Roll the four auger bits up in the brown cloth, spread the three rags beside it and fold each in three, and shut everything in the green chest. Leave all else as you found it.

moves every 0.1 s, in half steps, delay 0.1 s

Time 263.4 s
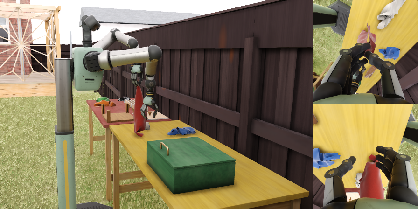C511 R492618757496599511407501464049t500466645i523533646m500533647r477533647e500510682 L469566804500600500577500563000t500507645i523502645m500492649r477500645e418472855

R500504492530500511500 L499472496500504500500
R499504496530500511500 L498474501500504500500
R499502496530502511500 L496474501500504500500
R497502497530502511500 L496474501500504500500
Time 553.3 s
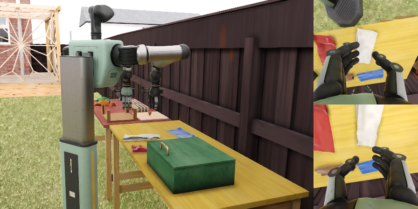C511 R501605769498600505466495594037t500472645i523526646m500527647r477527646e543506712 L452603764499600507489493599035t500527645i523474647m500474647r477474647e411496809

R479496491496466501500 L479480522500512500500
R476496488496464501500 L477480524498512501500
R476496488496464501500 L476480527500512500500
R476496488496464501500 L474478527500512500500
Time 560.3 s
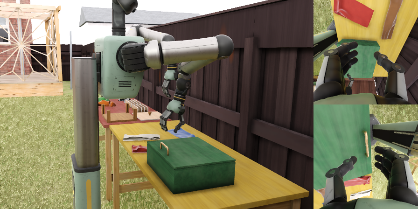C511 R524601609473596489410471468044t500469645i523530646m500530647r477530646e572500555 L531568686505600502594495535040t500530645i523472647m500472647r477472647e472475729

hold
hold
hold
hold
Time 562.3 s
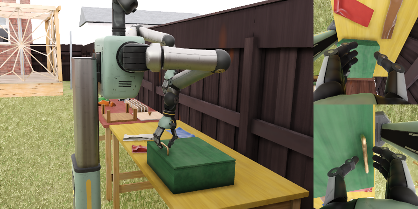C511 R517622605487599495407486467033t500473645i523525646m500524646r477525647e571516563 L531568685505600502594495535040t500530645i523472647m500472647r477472647e472475729

R497514495
R499504496502500499500
hold
hold
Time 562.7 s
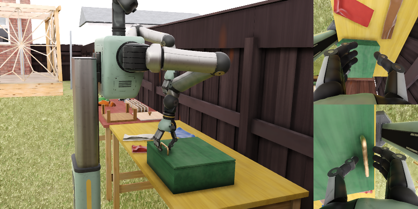C511 R517624605487599495407486467033t500473645i523525646m500524646r477525647e571517563 L531568685505600502594495535040t500530645i523472647m500472647r477472647e472475729

Rt500502500i500499500m500499500r500498500
Rt500505500i500495500m500495500r500495500
Rt500505500
Rt500505500i500495500m500495500r500495500
Rt500505500i500495500m500495500r500495500
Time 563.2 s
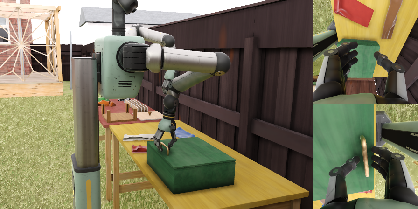C511 R517624605487599495407486467024t500478645i523520646m500520646r477520647e571517563 L531568685505600502594495535040t500530645i523472647m500472647r477472647e472475729

Rt500505500i500495500m500495500r500495500
Rt500505500i500495500m500495500r500495500
Rt500505500i500495500m500495500r500495500
Rt500505500i500495500m500495500r500495500
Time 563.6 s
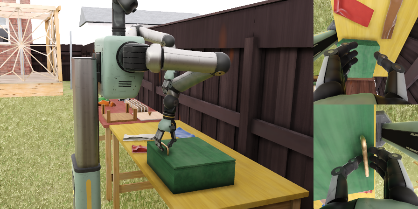C511 R517624605487599495407486467014t500483645i523515646m500514647r477515647e571517563 L531568685505600502594495535040t500530645i523472647m500472647r477472647e472475729

Rt500505500i500495500m500495500r500495500
Rt500505500i500495500m500495500r500495500
Rt500505500i500495500m500495500r500495500
Rt500505500i500495500m500495500r500495500
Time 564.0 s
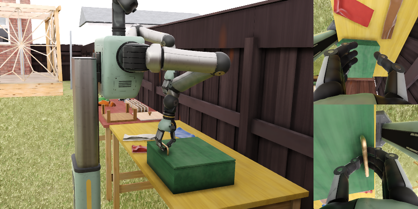C511 R517624605487599495407486467003t500488645i523509647m500509647r477509647e571517563 L531568685505600502594495535040t500530645i523472647m500472647r477472647e472475729

Rt500505500i500495500m500495500r500495500
Rt500502499i500499499m500499499r500499499
Rt500509496i500496498m500495498r500495498
Rt500511495i500495498m500494497r500495498
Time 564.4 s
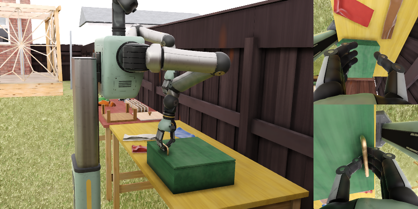C511 R517624605487599495407486467000t500492645i523505646m500507647r477505646e571517563 L531568685505600502594495535040t500530645i523472647m500472647r477472647e472475729

Rm500493498
Rt500503499i500500501m500496499r500500501
Rt500508496i500498499m500493497r500498499
R497494497t500516492i500494497m500489495r500494497
R497488497t500519489i500492496m500487494r500492496e501484502
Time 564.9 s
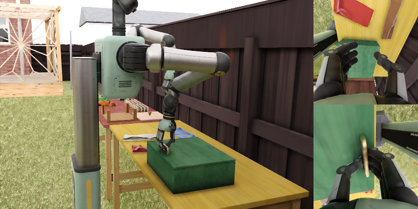C511 R517624605487599495407486467000t500494644i523502645m500507647r477501645e571517563 L531568685505600502594495535040t500530645i523472647m500472647r477472647e472475729

R499480498499500502500
R499474498
R502468499i500496498r500496498
R504462501501500502500
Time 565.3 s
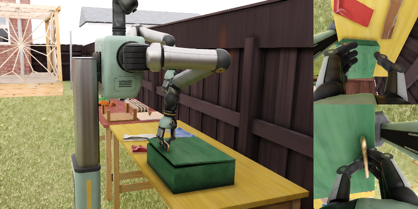C511 R517619605486599495407485467000t500495643i523498643m500507647r477498644e572513562 L531568686505600502594495535040t500530645i523472647m500472647r477472647e472475729

R506456500499500502500
R509454502499500502500
R511450503499500504500
R516446504499500504500
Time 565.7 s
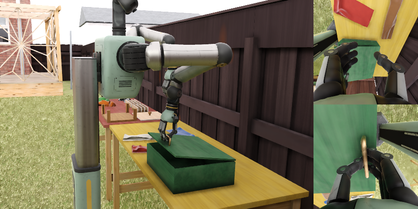C511 R520610606483598494407482467000t500495643i523498643m500507647r477498643e572506559 L531568685505600502594495535040t500530645i523472647m500472647r477472647e472475729

R518446504
R518448506499500502500
R518452506499500504500
R518454506499500504500
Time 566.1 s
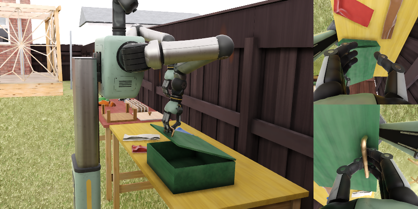C511 R524600608481598493408479467000t500495643i523498643m500507647r477497643e572499555 L531568685505600502594495535040t500530645i523472647m500472647r477472647e472475729

R518458506499500502500
R516466504e496474493
R507478502r500498499e497482497
R500488500500500500500e498490499
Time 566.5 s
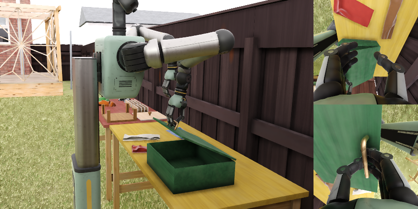C511 R528594609479598492408478467000t500495643i523498643m500507647r477497643e571494553 L531568685505600502594495535040t500530645i523472647m500472647r477472647e472475729

hold
R497496497
R497494497 L497494497t500501500i500499500m500499500r500499500
R501488498 L496480493501500498500t500503500i500497500m500497500r500497500
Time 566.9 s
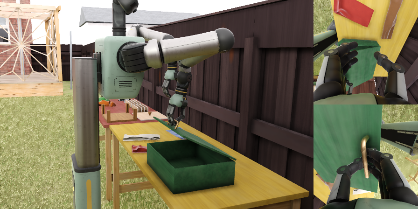C511 R528593609479597492408477467000t500495643i523497643m500507647r477497643e571493553 L531567685505600502594495535040t500530645i523472647m500472647r477472647e472475729

R508478500500500500500 L495466487501500496500
R513470503501500502500 L494458485501500496500
R518466504 L496456485503500495500e492466486
R524462506499500502500 L496456485e491456480
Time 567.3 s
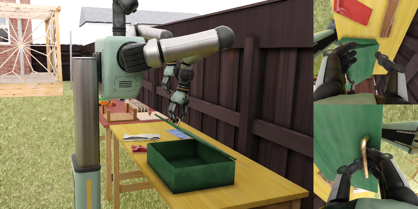C511 R532589610478597492409476467000t500495643i523497643m500507647r477497643e571490551 L531559683508600503593491535045t500532645i523470647m500469647r477469647e469470727

R529458507499500502500i500499500r500499500 L494458485501502498500e489466482
R534456510499500504500 L496460485501502496500
R538454511 L499462482503500495500
R540456512499502502500e485454504 L502470475501500496500
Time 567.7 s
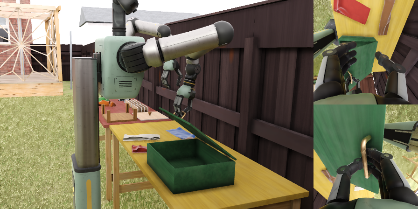C511 R539581613475596491409473467000t500495643i523497643m500507647r477497643e569486550 L530551681511599504593488534046t500532645i523469647m500469647r477469647e467464724

R542458512499502502500e482448509 L505478470501500496500
R545458513499500502500m500486494e485464514 L505484465
R547462513499500504500e489476515 L508488461501500498500
R547464513 L510492458501500498500
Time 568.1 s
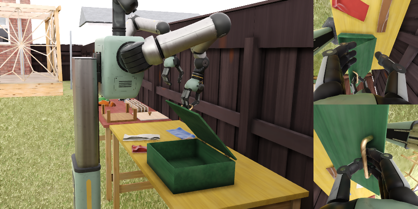C511 R549573616471595490410469468000t500495643i523497643m500507647r477497643e566478552 L532548674514599505593485534046t500532645i523469647m500469647r477469647e470460721

R547462513501500502500e485472522 L511494456501500496500
R542466512499500502500i500497498e478466528 L511496456
R540470510e481472530 L511496456501502498500
R537474509500500500500e487484528 L509494454501502496500
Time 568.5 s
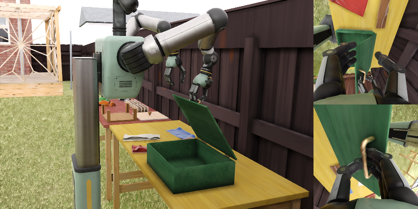C511 R558568620469594489411467469000t500495644i523496643m500507647r477497643e563472557 L535547665516599506593483533046t500532645i523469647m500469647r477469647e476457715

R531476506500500500500t500518490i500498499r500501500e491490527 L509494454501500496500
R524480504500500500500e492492523 L511496456501500498500
R517484502e492494519 L511496456501500498500
R513486501r500497498e493496514 L511496454501500496500
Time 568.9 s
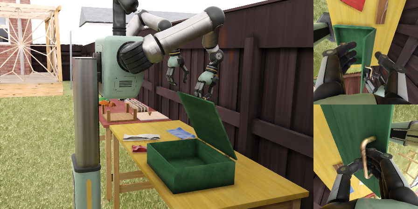C511 R564566622467594488412465468000t500495644i523497643m500507647r477498643e562471561 L538546656518598507592481533046t500532645i523469647m500469647r477469647e483454709

R506488498e497498511 L510494458501500496500
Re498498507 L504496474
R501490496r500498499 L499498488
Rt500519489
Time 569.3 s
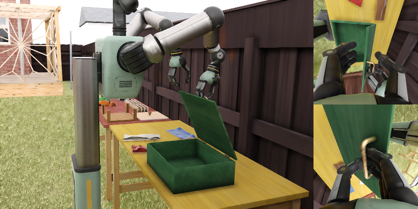C511 R565565622468594488412466468000t500495644i523497643m500507647r477496643e561471562 L540546650519598507592479533046t500532645i523469647m500469647r477469647e486453705

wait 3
Rr500499500
L495498497
hold
Rr500498499
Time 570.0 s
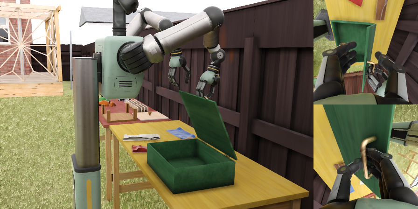C511 R565565622468594488412466468000t500495644i523497643m500507647r477497643e561471562 L540546651520598507592479533046t500532645i523469647m500469647r477469647e486453705

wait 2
L499506496t500496500i500504500m500504500r500504500
R499492496 L503516497501500498500t500495500i500505500m500505500r500506500
L506522498t500494500i500505500m500505500
R501494496 L506524500t500495500i500505500m500505500r500505500
